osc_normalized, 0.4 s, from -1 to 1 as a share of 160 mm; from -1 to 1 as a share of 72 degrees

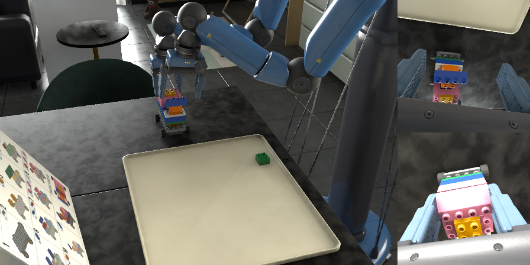R 509 -187 861, 0 0 -100, -100 0 0, 63. L 510 3 946, 16 -8 -98, 99 1 16, 94. Base. Camera 747 1131 1542, -21 -82 -53, -97 26 -1

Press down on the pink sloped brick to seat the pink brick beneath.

[0.008, 0.003, 0.019, 0.000, 0.000, 0.000, -0.12, 0.000, 0.000, 0.000, 0.000, 0.000, 0.000, -1.00, 0.000, 0.000, 0.000]
